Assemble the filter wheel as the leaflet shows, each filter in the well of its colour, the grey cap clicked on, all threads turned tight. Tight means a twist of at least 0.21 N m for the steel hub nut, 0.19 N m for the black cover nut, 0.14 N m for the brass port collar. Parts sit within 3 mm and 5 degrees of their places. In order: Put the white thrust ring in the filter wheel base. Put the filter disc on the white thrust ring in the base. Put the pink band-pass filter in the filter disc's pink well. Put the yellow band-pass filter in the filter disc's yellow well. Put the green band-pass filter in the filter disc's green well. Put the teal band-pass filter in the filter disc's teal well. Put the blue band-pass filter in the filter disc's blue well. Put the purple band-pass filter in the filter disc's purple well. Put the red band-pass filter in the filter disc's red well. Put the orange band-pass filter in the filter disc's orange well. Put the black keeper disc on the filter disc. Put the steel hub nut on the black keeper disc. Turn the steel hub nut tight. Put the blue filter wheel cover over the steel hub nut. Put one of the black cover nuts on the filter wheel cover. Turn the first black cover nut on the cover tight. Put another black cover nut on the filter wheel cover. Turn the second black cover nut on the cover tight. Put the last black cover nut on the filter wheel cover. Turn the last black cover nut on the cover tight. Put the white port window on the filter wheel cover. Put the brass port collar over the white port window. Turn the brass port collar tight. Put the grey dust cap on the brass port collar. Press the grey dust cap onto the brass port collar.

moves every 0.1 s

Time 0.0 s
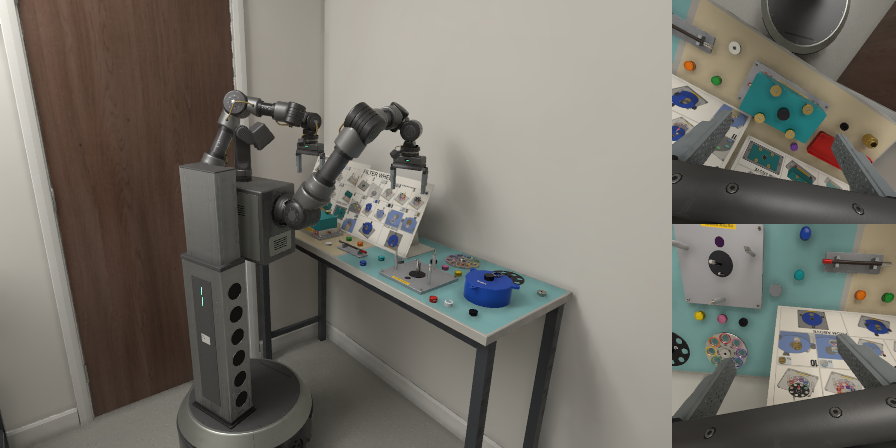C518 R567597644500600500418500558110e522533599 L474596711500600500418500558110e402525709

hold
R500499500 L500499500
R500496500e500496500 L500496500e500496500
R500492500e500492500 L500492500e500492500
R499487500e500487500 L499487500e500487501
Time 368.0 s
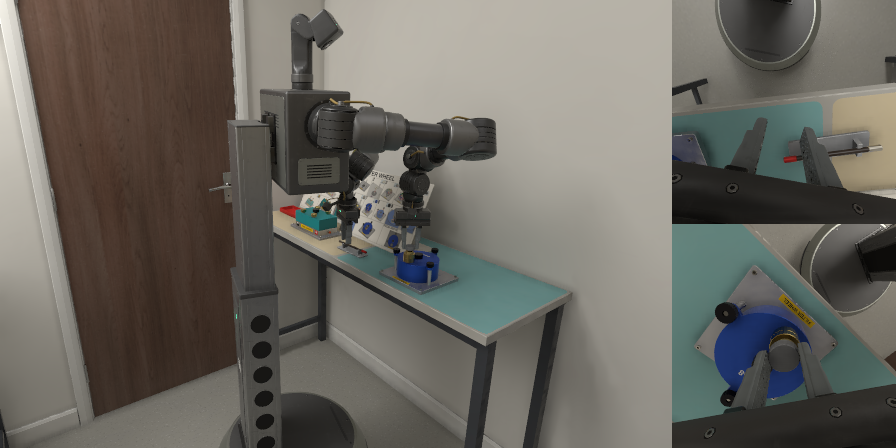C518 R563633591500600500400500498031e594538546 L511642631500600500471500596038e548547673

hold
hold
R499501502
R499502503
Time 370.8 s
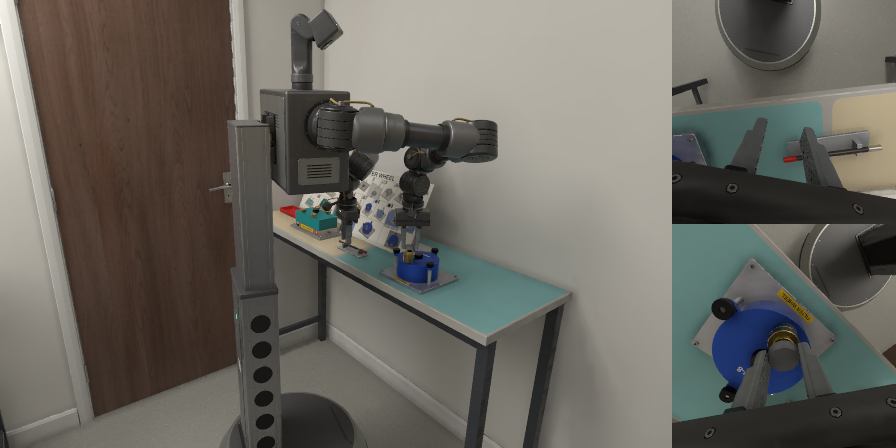C518 R562633592500600506400500498031e594539544 L511642631500600500471500596038e548547673

R500502499511500500500
R500501499509500500500
R499501500506500500500
R499500500503500500500
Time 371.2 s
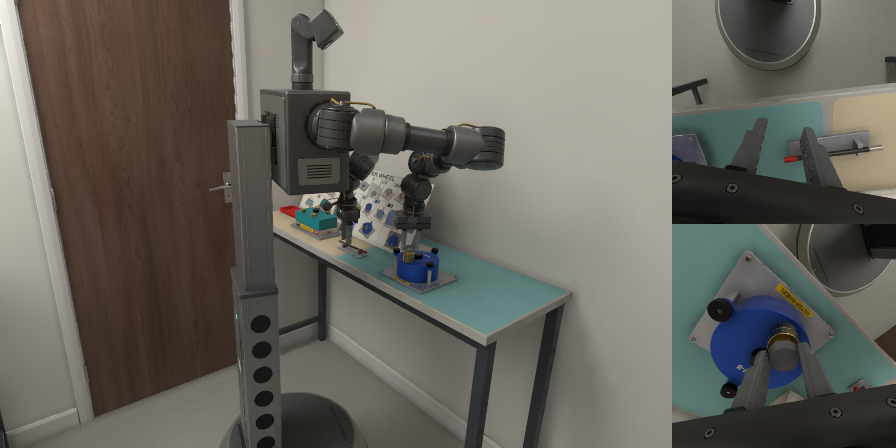C518 R563634591500599516400500498031e595542534 L511642631500600500471500596038e548547673

hold
hold
hold
hold
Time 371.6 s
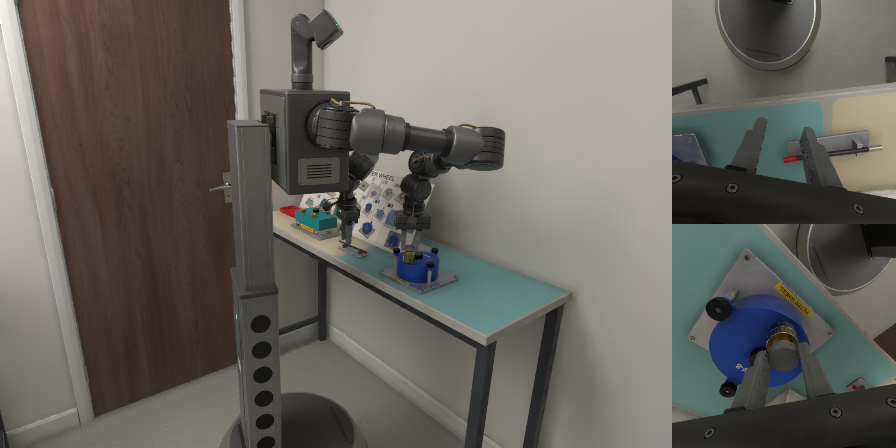C518 R562634591500599517400500498031e595543533 L511642631500600500471500596038e548547673

hold
R500501500
R501503500
R501505500
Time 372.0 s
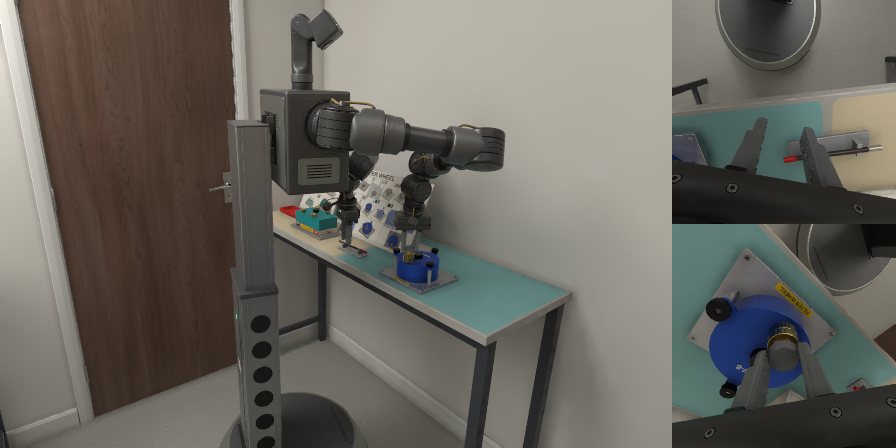C518 R563634591500599517400500498031e595543533 L511642631500600500471500596038e548547672

R500505500
R499506499
R500506499
R500507499
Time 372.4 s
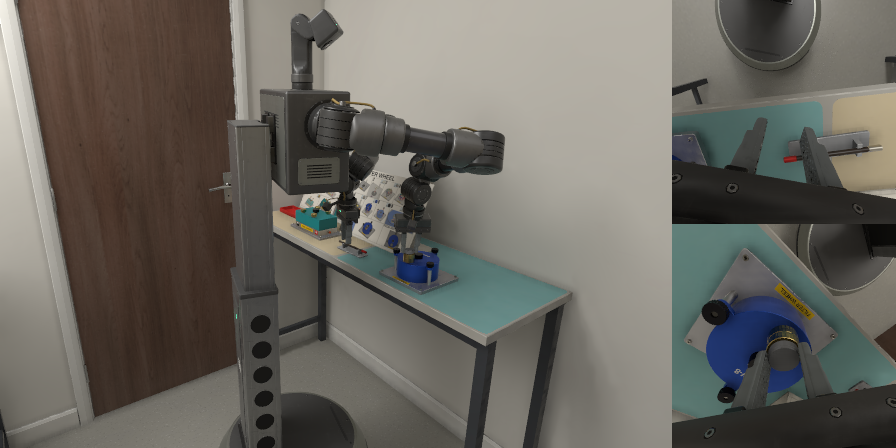C518 R563636591500599517400500498031e595545533 L511642631500600500471500596038e548547672

R500506500
R500507499500500500500
R500500500
hold
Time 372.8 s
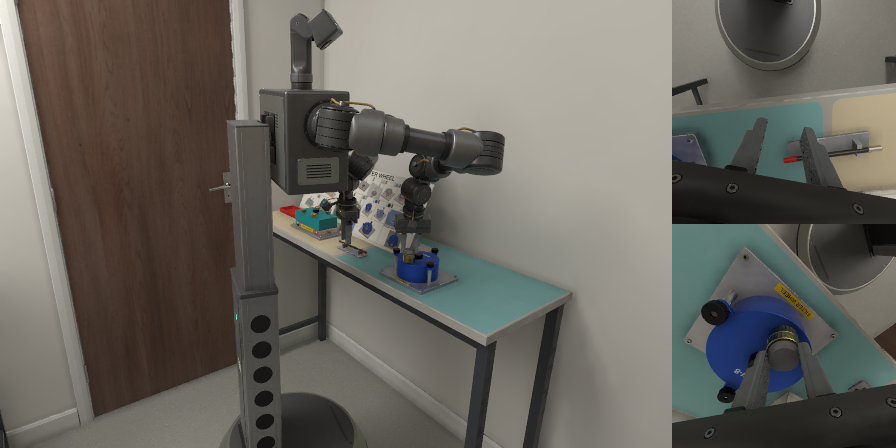C518 R563636591500598518400500498031e595545532 L511642631500600500471500596038e548547673

hold
hold
hold
hold
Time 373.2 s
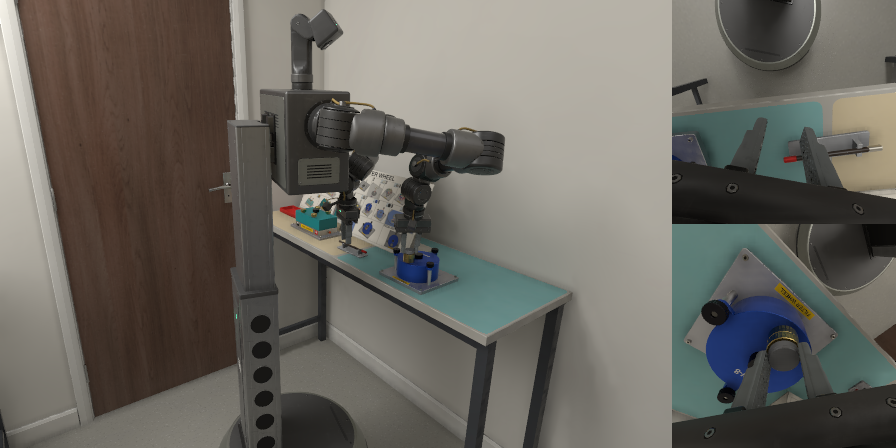C518 R563636591500598517400500498031e595545533 L511642631500600500471500596038e548547672

R500500500500500500510
R500500499500500500507
hold
hold
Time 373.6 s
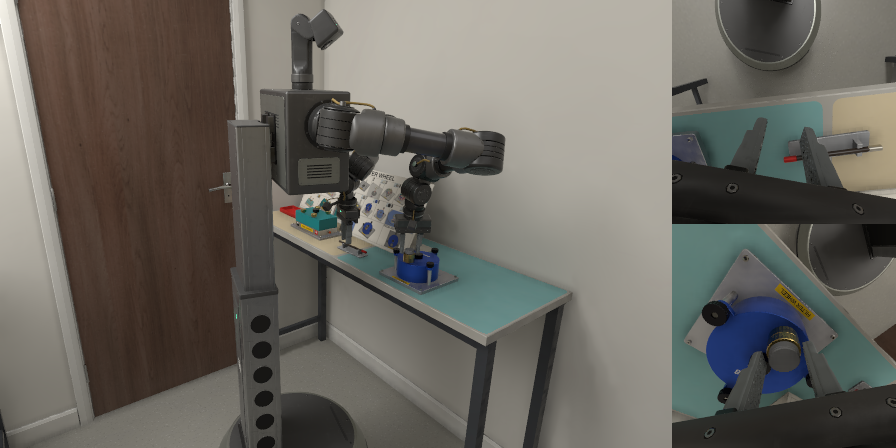C518 R563636591500598517400500498041e595545532 L511642631500600500471500596038e548547672

hold
hold
R500499501498500500500
R500497501496500500500
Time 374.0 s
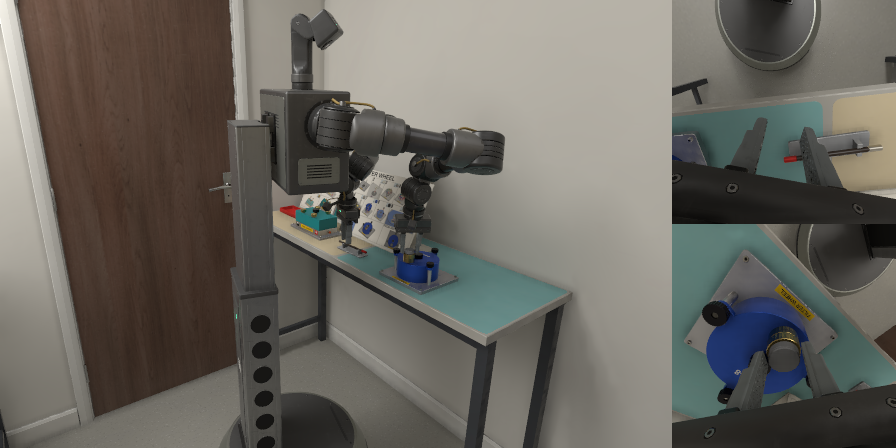C518 R563636591500599516400500498038e595545533 L511642631500600500471500596038e548547672

R500495500493500500500
R500494500492500500500
R500494499491500500500
R500494500492500500500e498487522
